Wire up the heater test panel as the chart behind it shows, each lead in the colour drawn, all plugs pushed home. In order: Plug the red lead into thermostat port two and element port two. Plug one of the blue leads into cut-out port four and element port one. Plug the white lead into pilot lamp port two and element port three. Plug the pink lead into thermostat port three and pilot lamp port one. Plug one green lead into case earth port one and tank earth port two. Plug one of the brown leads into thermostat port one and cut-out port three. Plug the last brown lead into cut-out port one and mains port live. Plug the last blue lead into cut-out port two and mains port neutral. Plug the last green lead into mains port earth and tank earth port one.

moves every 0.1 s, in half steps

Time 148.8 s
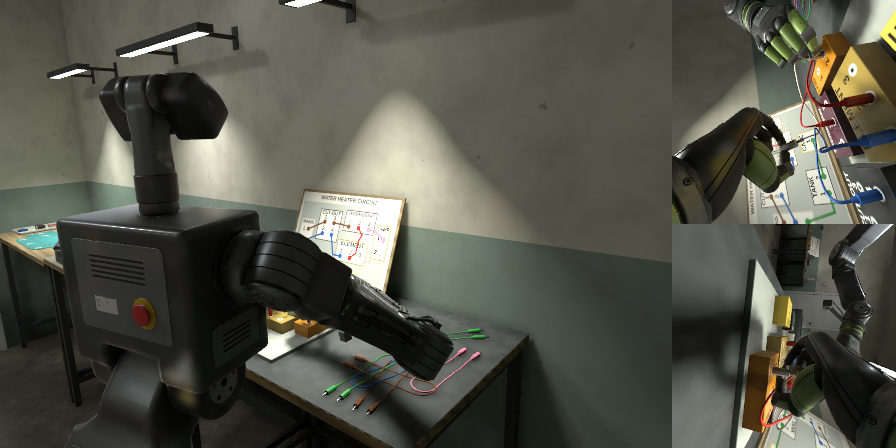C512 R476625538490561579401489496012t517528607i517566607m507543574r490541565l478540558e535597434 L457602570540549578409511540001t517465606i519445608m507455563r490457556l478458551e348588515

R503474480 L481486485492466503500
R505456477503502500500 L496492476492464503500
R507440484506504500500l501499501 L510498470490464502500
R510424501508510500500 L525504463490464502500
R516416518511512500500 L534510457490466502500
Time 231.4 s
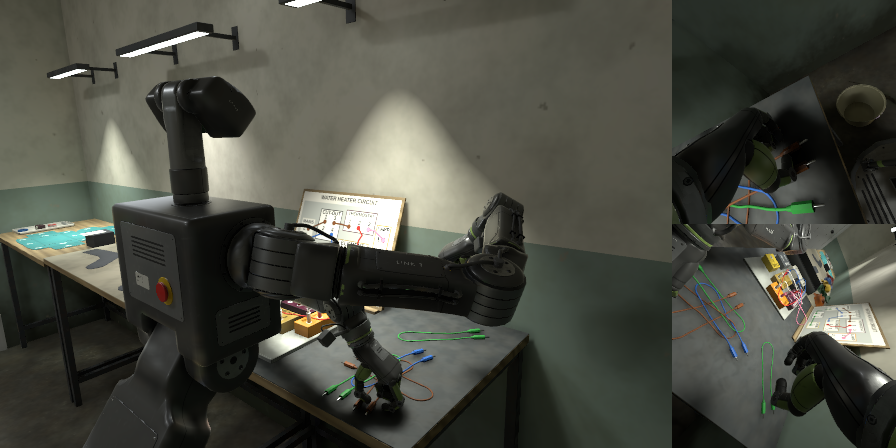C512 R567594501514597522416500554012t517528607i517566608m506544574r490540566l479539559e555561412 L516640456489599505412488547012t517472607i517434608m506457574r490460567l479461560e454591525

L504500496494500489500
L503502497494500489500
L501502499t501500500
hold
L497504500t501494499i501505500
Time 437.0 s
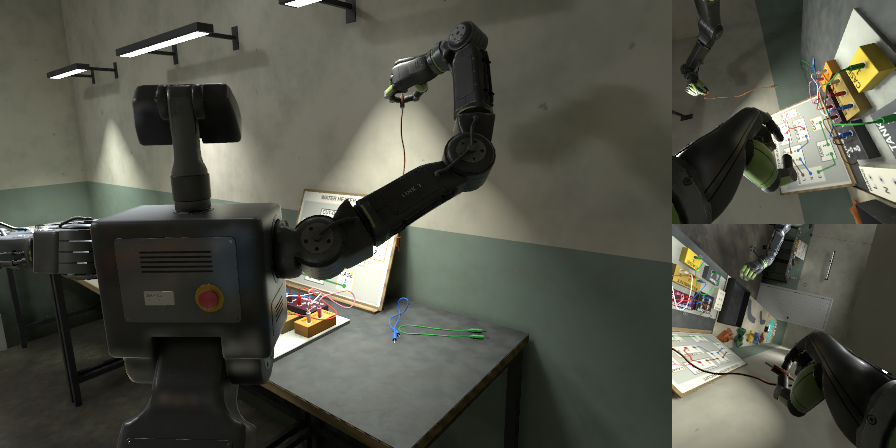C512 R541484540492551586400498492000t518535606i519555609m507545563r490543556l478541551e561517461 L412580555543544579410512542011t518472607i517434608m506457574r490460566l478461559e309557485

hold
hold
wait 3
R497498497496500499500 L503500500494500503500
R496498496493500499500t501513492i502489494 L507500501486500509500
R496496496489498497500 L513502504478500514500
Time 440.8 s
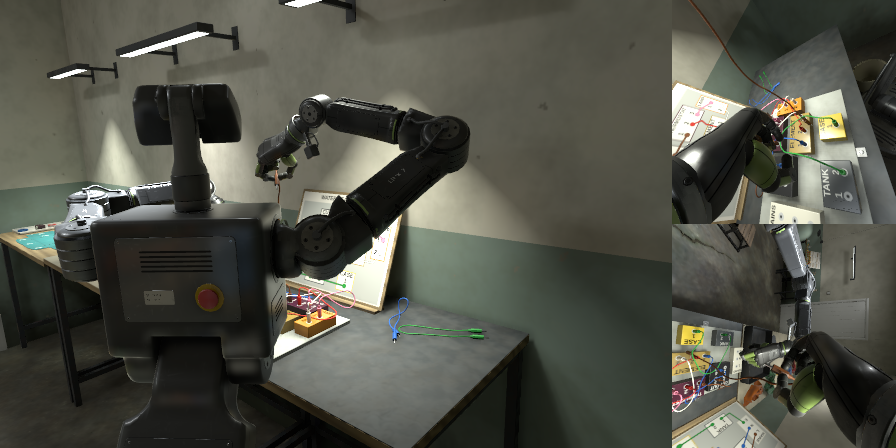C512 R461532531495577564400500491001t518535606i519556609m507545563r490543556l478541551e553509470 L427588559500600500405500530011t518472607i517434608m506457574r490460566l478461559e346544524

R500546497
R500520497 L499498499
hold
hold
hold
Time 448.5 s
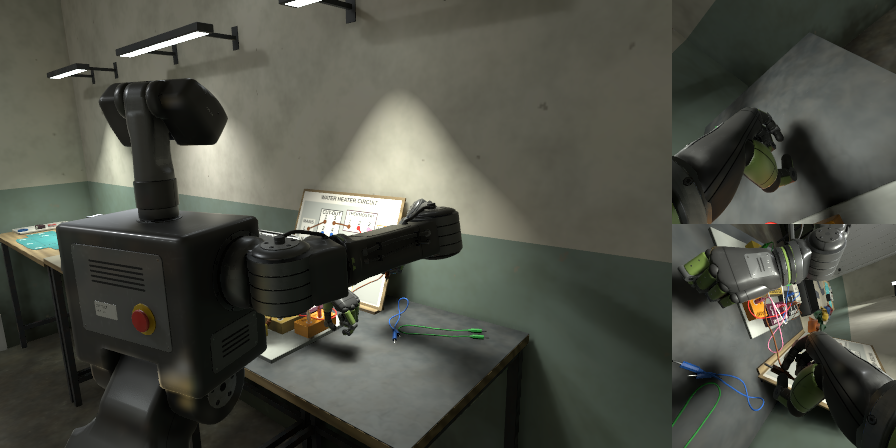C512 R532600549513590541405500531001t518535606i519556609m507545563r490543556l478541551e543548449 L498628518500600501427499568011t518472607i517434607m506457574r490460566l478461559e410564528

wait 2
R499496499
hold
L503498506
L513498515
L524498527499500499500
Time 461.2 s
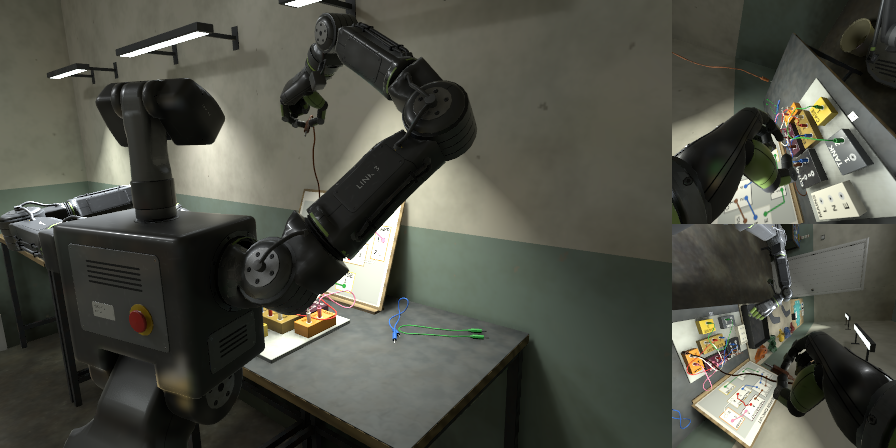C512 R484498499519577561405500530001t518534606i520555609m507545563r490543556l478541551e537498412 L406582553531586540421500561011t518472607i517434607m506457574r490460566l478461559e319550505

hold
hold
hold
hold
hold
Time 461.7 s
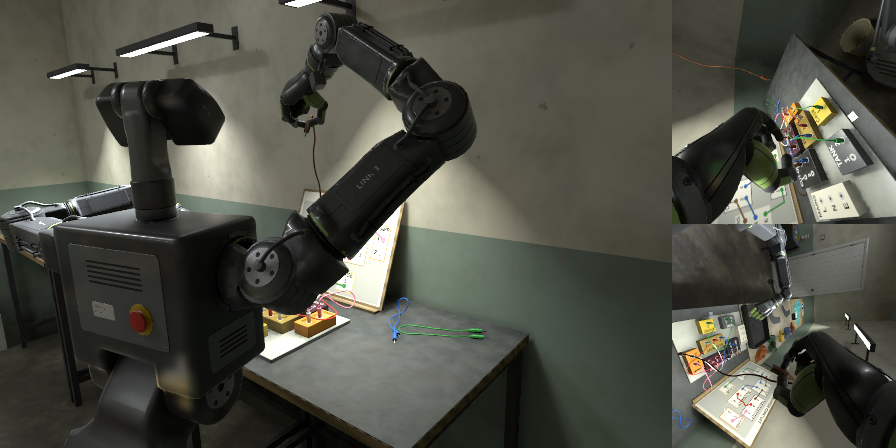C512 R484498499519577561405500530001t518534606i520555609m507545563r490543556l478541551e537498412 L406582553531586540421500561011t518472607i517434607m506457574r490460566l478461559e319550505

hold
hold
hold
hold
hold
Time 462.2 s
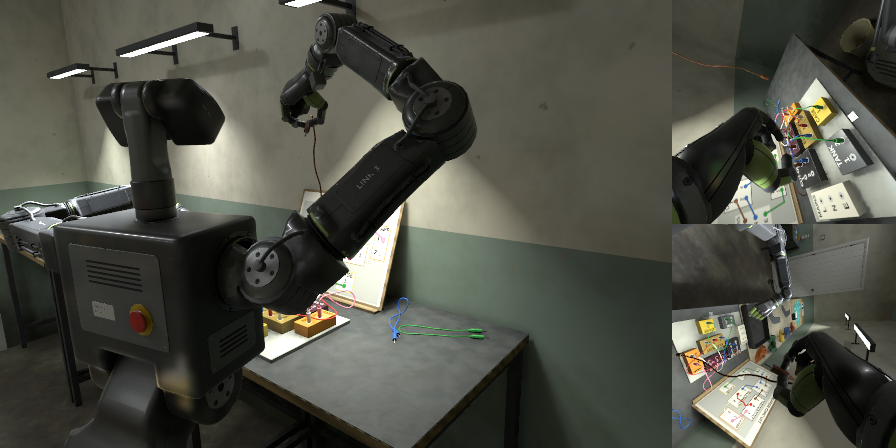C512 R484498499519577561405500530001t518534606i520555609m507545563r490543556l478541551e537498412 L406582553531586540421500561011t518472607i517434607m506457574r490460566l478461559e319550505

hold
hold
hold
hold
hold
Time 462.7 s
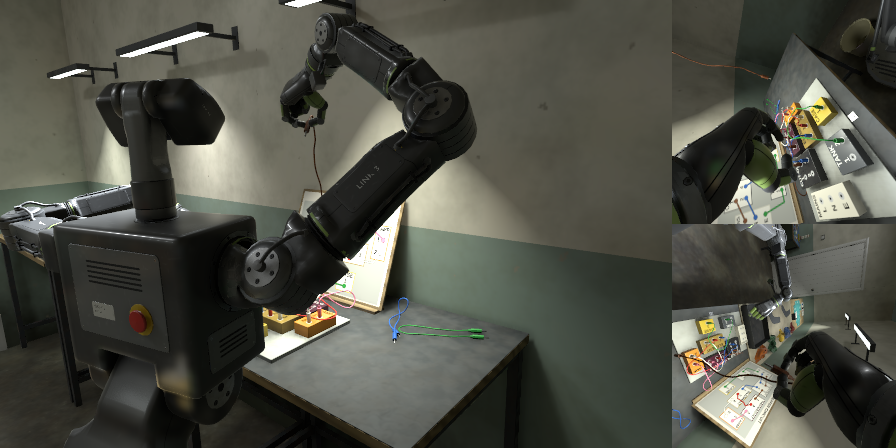C512 R484498499519577561405500530001t518534606i520555609m507545563r490543556l478541551e537498412 L406582553531586540421500561011t518472607i517434607m506457574r490460566l478461559e319550505

hold
hold
hold
hold
hold
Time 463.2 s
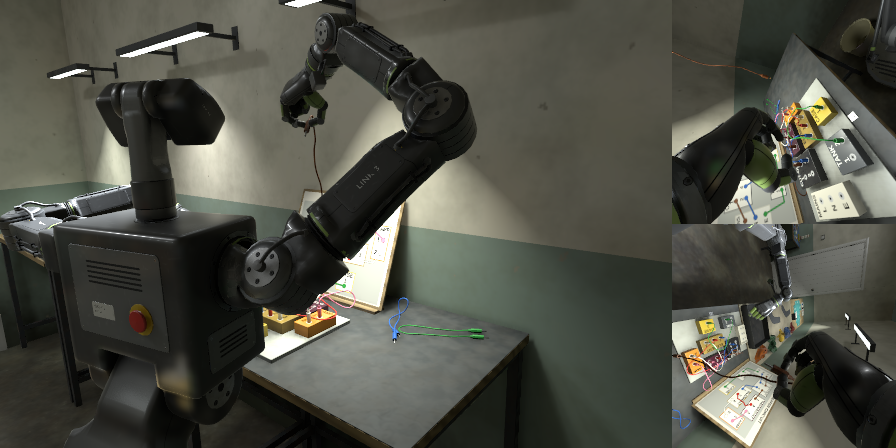C512 R484498499519577561405500530001t518534606i520555609m507545563r490543556l478541551e537498412 L406582553531586540421500561011t518472607i517434607m506457574r490460566l478461559e319550505

hold
hold
hold
hold
hold
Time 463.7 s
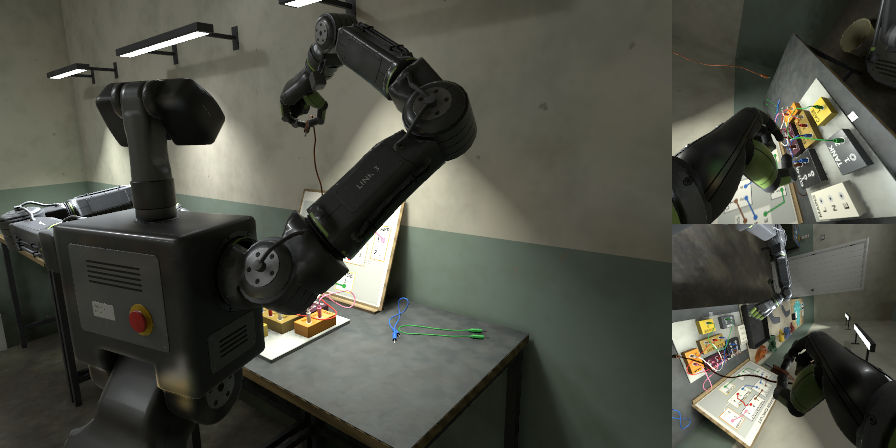C512 R484498499519577561405500530001t518534606i520555609m507545563r490543556l478541551e537498412 L406582553531586540421500561011t518472607i517434607m506457574r490460566l478461559e319550505

hold
hold
hold
hold
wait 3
L518500493496500504500
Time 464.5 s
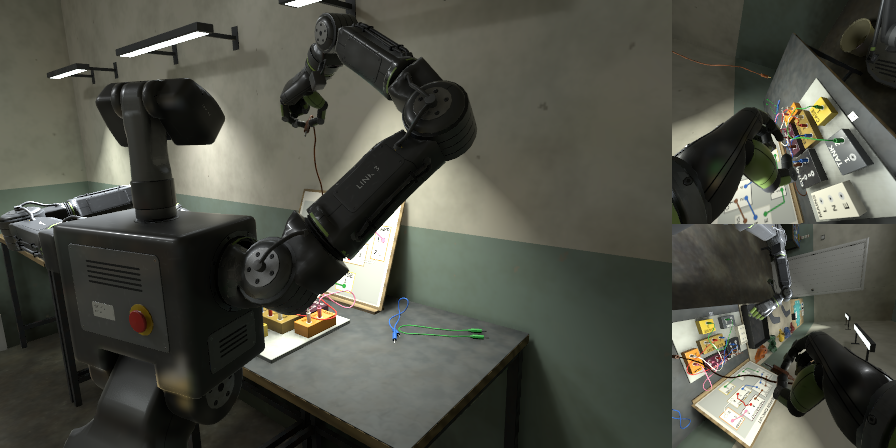C512 R484498499519577561405500530001t518534606i520555609m507545563r490543556l478541551e537498412 L406582553531586540421500561011t518472607i517434607m506457574r490460566l478461559e319550505

L538506487493500507500
L563512481487502510500e541490543
L580516475483502514500e557488556
L590518474482502516500e571490562
R501502496 L593520471482502516500e581488560
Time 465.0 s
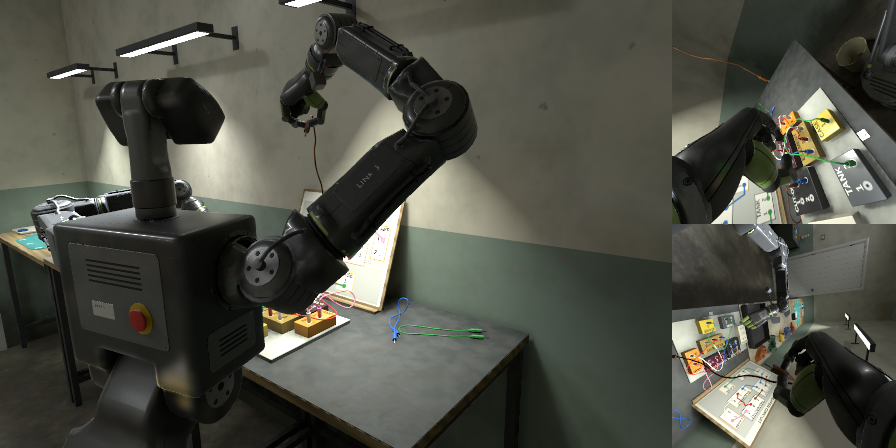C512 R485498499519577561405500531001t518534606i520555609m507545563r490543556l478541551e537498412 L424587548522594527422500562011t518472607i517434607m506457574r490460566l478461559e332548518

R500514494 L593518471483502514500
R499534496503498500500 L590520471483500514500
R499560496 L590520471482500516500
R500580497500500500500e524528481 L592518472482502516500
R500592497 L587518474483502514500
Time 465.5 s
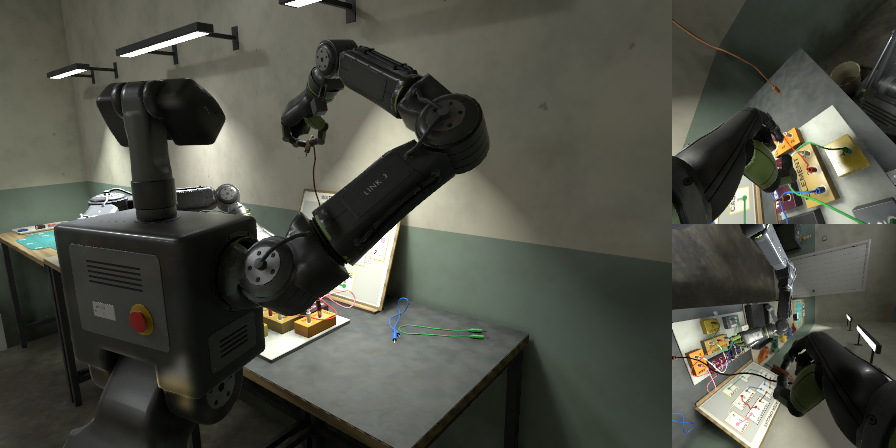C512 R484511499519577561405500530001t518534606i520555609m507545563r490543556l478541551e541504409 L449593541508599509423500564011t518472607i517434607m506457574r490460566l478461559e359546532

R499592496 L578516475486502511500e594498519
R497588494 L558512481489502509500
R496578496 L537506488494500506500
R496558499t503511494i501491494e511518494 L515502493
R497540500e506510494 L501500496500500500500
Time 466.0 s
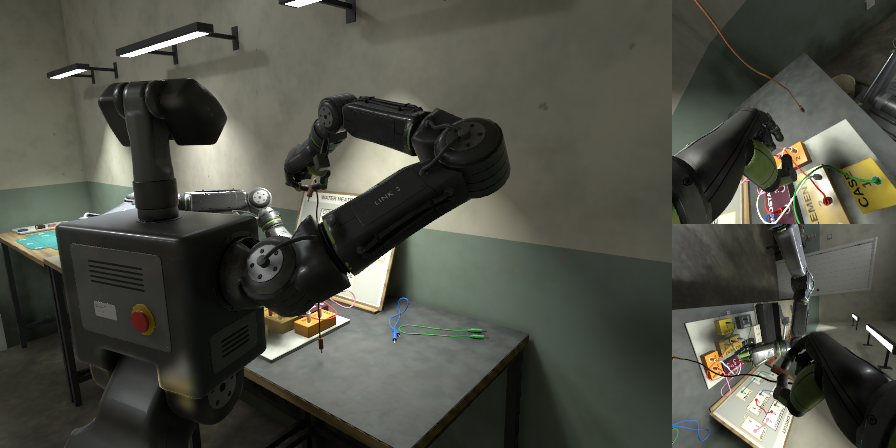C512 R485534498519577561405500530001t519534606i520555609m507545563r490543556l478541551e546511406 L463596537500600500423500564011t518472607i517434607m506457574r490460566l478461559e375547535

R499534501 L496498499
R501540504
R506550506
R509560508
R516564515e510520507
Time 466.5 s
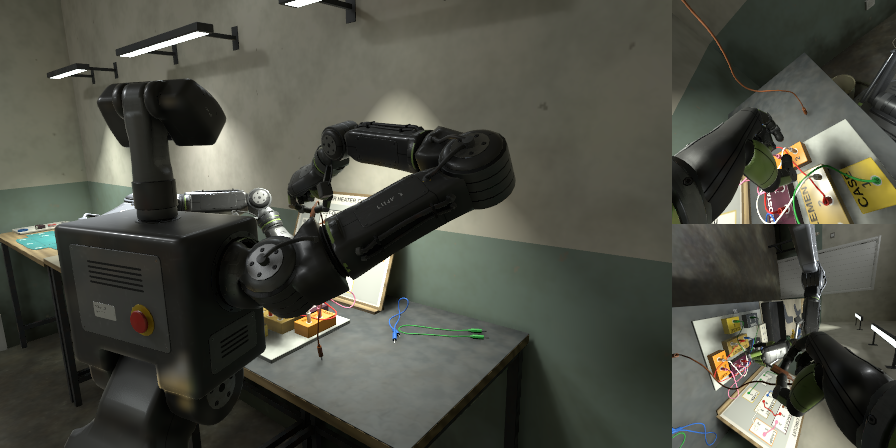C512 R486547500519577561404500530001t519534606i520555609m507545563r490543556l478541551e549516407 L463596537500600500423500564011t518472607i517434607m506457574r490460566l478461559e375547535

R523560525e510520513
R537550539e511524520
R551540553e510528527
R559534560e509528531
R559532563
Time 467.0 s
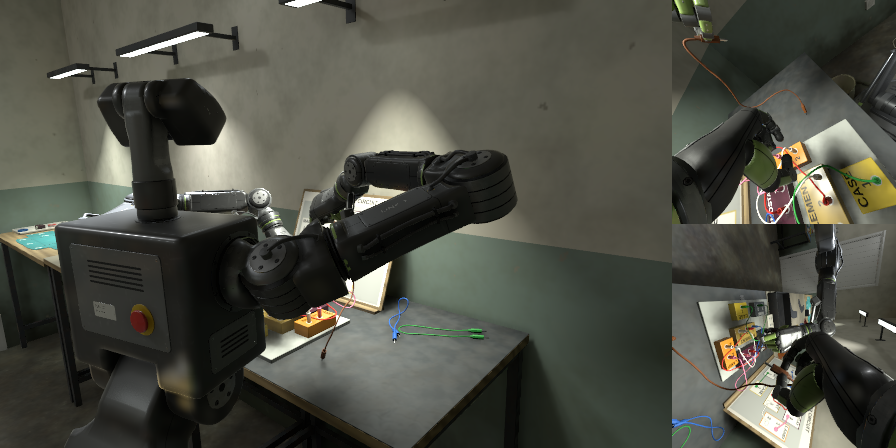C512 R498561512519577561404500530001t519534606i520555609m507545563r490543556l478541551e551523413 L463596537500600500423500564011t518472607i517434607m506457574r490460566l478461559e375547535

R557532562
R557536559500502500500
R557542559496502501500
R556548557493500501500e496530552
R554556556490500502500e493532555
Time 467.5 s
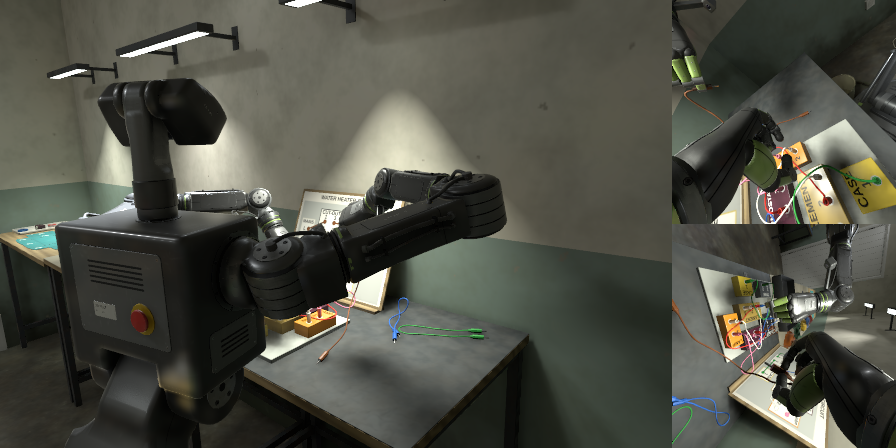C512 R514573530518579558405500530001t519534606i520555609m507545563r490543556l478541551e552532425 L463596537500600500423500564011t518472607i517434607m506457574r490460566l478461559e375547535

R551562553489500503500e491538558 L499498499
R549566550486500506500e486542562
R547568549483500506500e479546569
R546568548484500504500e472544574
R541564543486500503500
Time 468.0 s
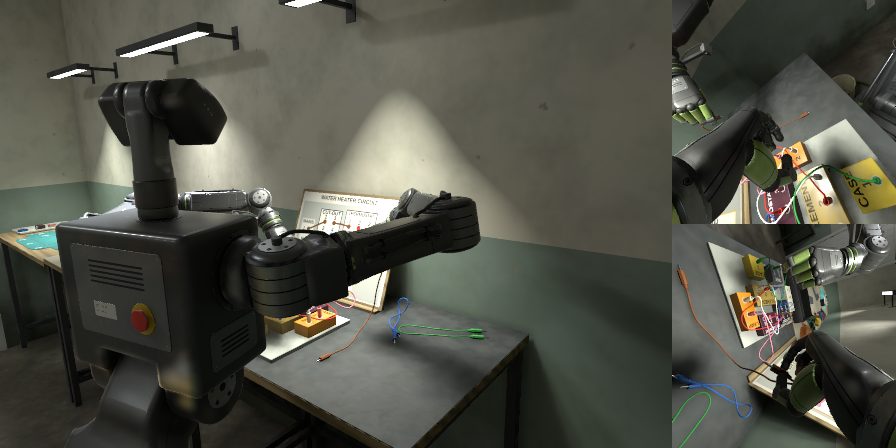C512 R527592544514588546404499529001t519534606i520555609m507545563r490543556l478541551e547543442 L463596537500600500423500564011t518472607i517434607m506457574r490460566l478461559e375546535

R530546532489502503500
R519528518493502501500
R510512507
hold
R500496497500500500500
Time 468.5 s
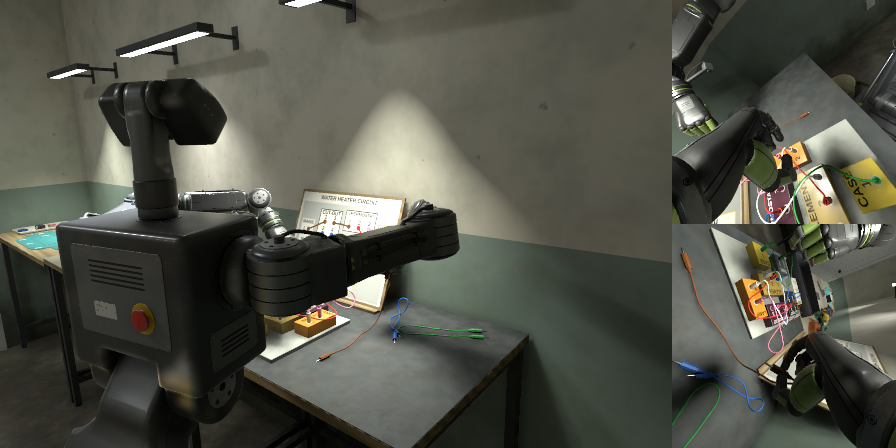C512 R532601549512590541405500530001t519534606i520555609m507545563r490543556l478541551e542548450 L463596537500600500423500564011t518472607i517434607m506457574r490460566l478461559e375546535

R499496499
Rt501510495
hold
hold
hold
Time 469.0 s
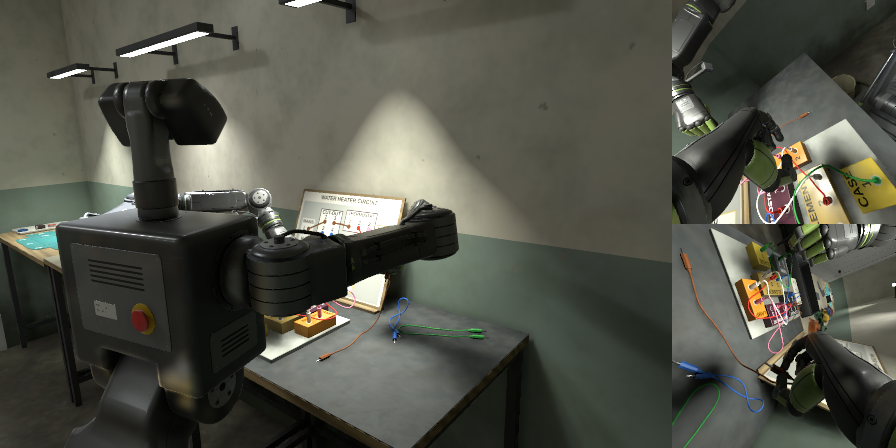C512 R532600549512591540404500530001t519534606i520555609m507545563r490543556l478541551e542549451 L463596537500600500423500564011t518472607i517434607m506457574r490460566l478461559e375546535

R499496499 L496498499
hold
hold
hold
hold
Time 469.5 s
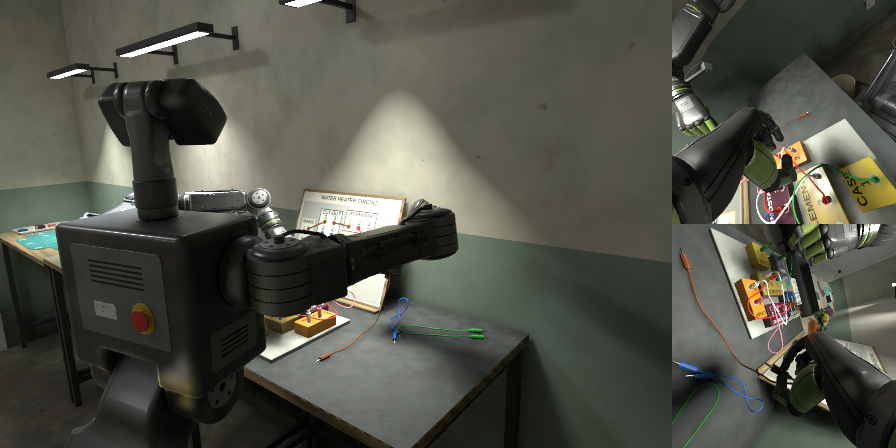C512 R532600550512591540405500530001t519534606i520555609m507545563r490543556l478541551e542548451 L463596537500600500423500564011t518472607i517434607m506457574r490460566l478461559e375547535

hold
hold
hold
hold
hold
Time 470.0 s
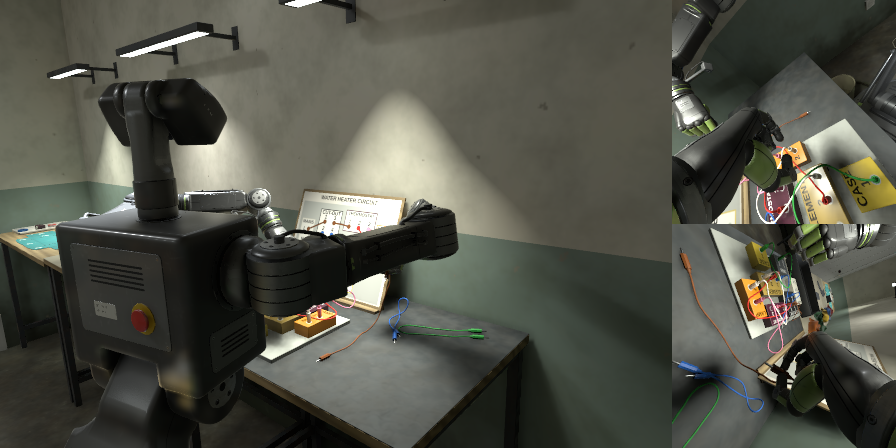C512 R532600550512591540405500530001t519534606i520555609m507545563r490543556l478541551e542548451 L463596537500600500423500564011t518472607i517434607m506457574r490460566l478461559e375547535

hold
hold
hold
hold
hold
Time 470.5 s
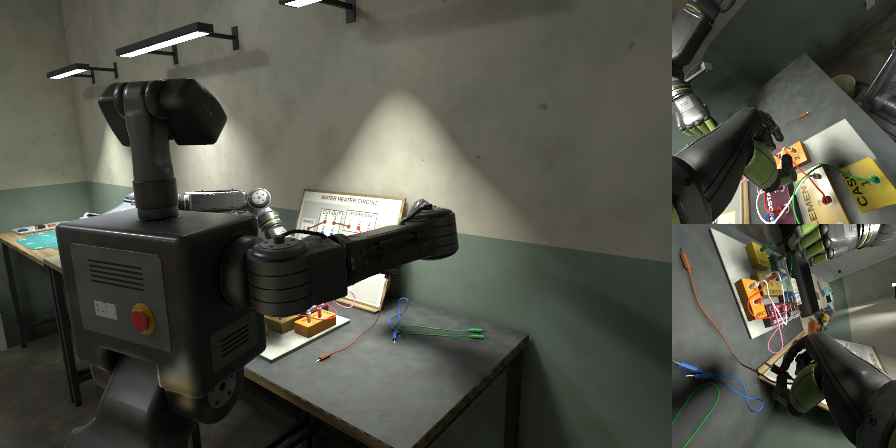C512 R532600550512591540405500530001t519534606i520555609m507545563r490543556l478541551e542548451 L463596537500600500423500564011t518472607i517434607m506457574r490460566l478461559e375547535

hold
hold
hold
hold
hold
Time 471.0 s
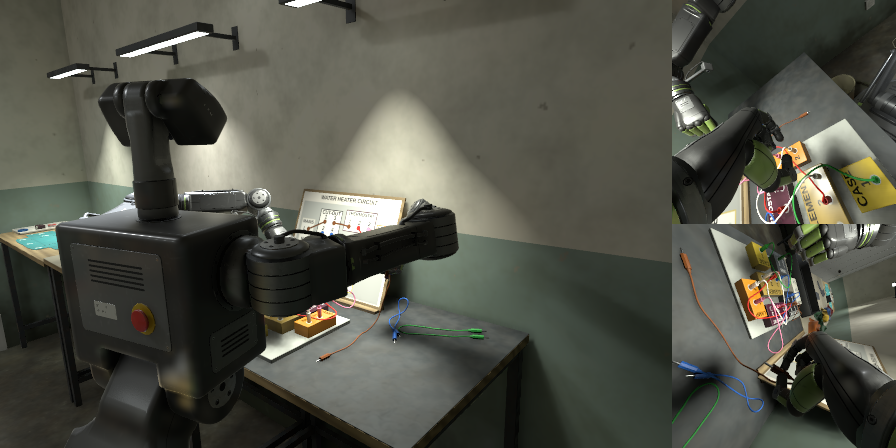C512 R532600550512591540405500530001t519534606i520555609m507545563r490543556l478541551e542548451 L463596537500600500423500564011t518472607i517434607m506457574r490460566l478461559e375547535

hold
hold
Rt501511494i500491495
hold
hold
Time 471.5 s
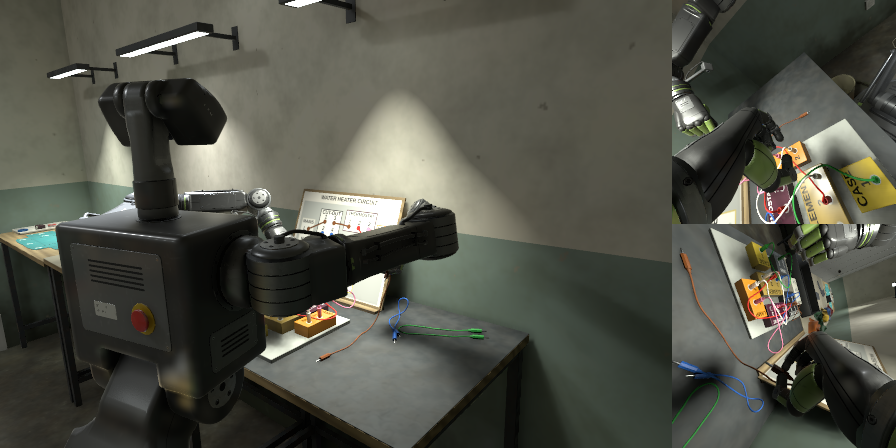C512 R532600550512591540405500530001t519534606i519555609m507545563r490543556l478541551e542548451 L463596537500600500423500564011t518472607i517434607m506457574r490460566l478461559e375547535

hold
hold
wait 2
L508510489500502500500
L518524476500504500500
L531542460500506500500
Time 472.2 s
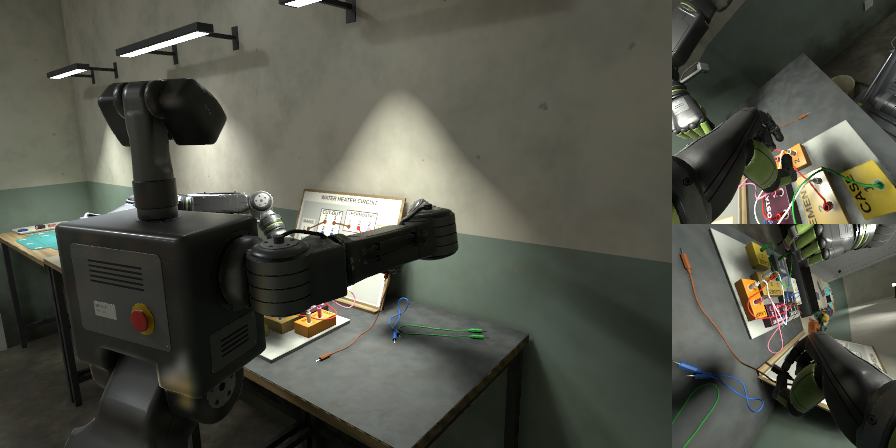C512 R532600550512591540405500530001t519534606i519555609m507545563r490543556l478541551e542548451 L465599535500600500424500566011t518472607i517434607m506457574r490460566l478461559e377548535

L542554449500508500500
L546560442500508500500e551524500
L546560442501508499500
L545560440501510499500
L545560440500510500500
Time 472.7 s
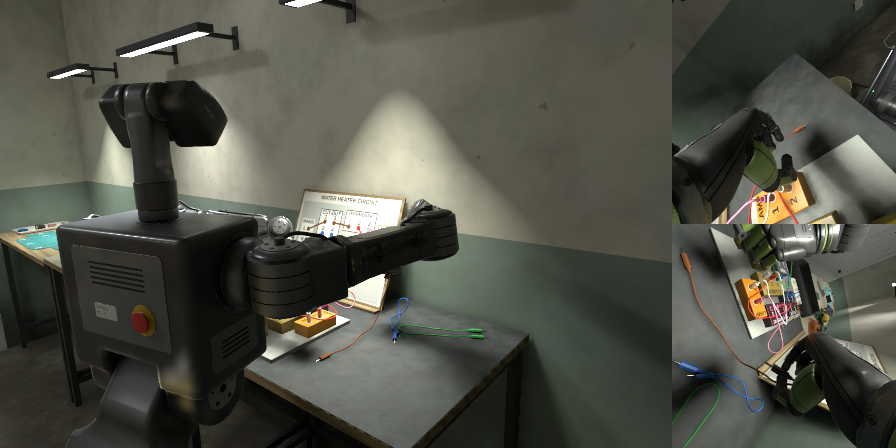C512 R532600550512591540405500530001t519534606i519555609m507545563r490543556l478541551e542549451 L478615520500600500430499571011t518472607i517434607m506457574r490460566l478461559e390555535

L543558444499508499500
L539550452500506497500e549526487
L528538463501506499500e541520487
L517524477e527518490
Rt500511494 L507512487e513508496
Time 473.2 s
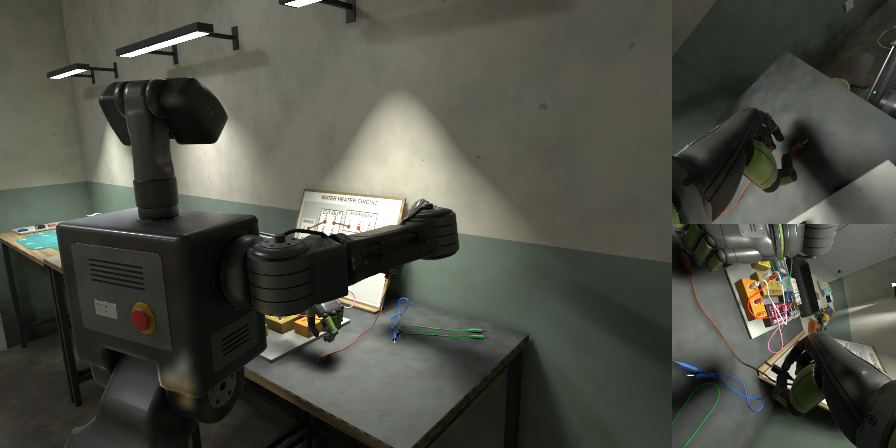C512 R532600550512591541405500530001t519534606i519555609m507545563r490543556l478541551e542548451 L488628509500600500435500576011t518472607i517434607m506457574r490460566l478461559e402562531

Le504504499
hold
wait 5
R496496499
hold
R496498499
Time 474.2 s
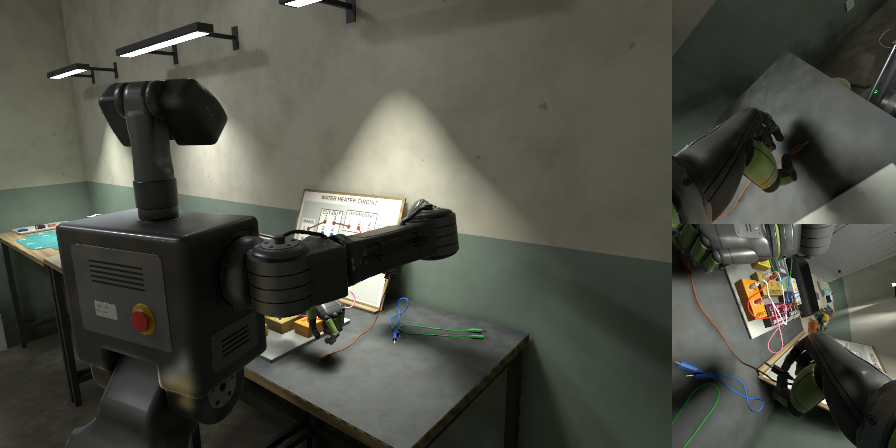C512 R532600550512591540405500530001t519534606i519555609m507545563r490543556l478541551e542548451 L488629508500600500434500575011t518472607i517434607m506457574r490460566l478461559e402563531

R496498499
hold
hold
L506516497
L514536494499498499500
L514546491
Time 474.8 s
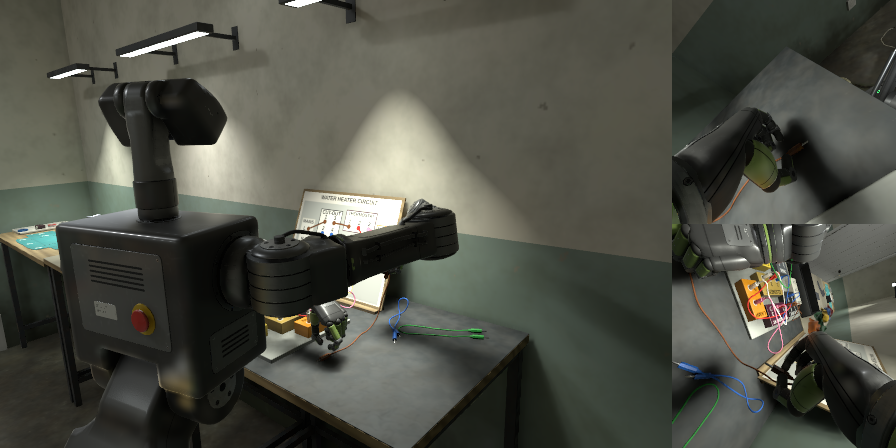C512 R531600550512591540405500530001t519534606i519555609m507545563r490543556l478541551e542548451 L490634508500600499434501575011t518472607i517434607m506457574r490460566l478461559e404566530

L510544493500498500500
L503536497
L500526497e510514493
L499512499e503502497
Li500499501
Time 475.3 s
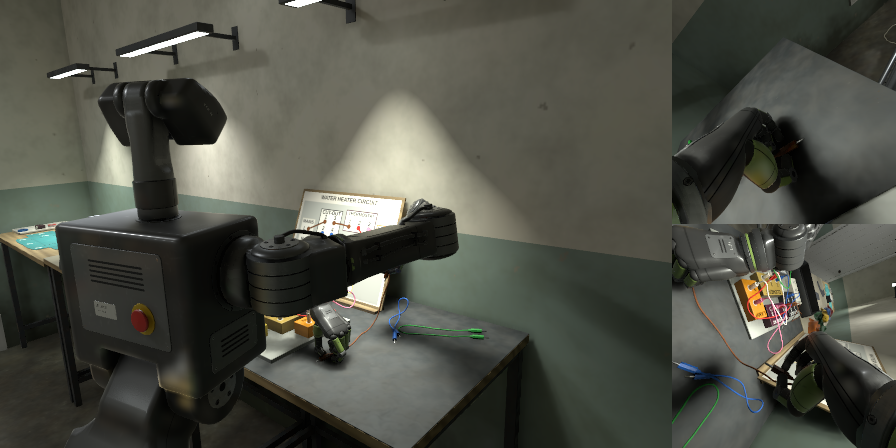C512 R531600550512591541405500530001t519534606i519555609m507545563r490543556l478541551e542548451 L492641507500600500433500574011t518472606i518435607m506457574r490460566l478461559e407570528

hold
L497504500500500500500
hold
Rt500511494 L496500499t499500500
L496496499t499495500i500504501
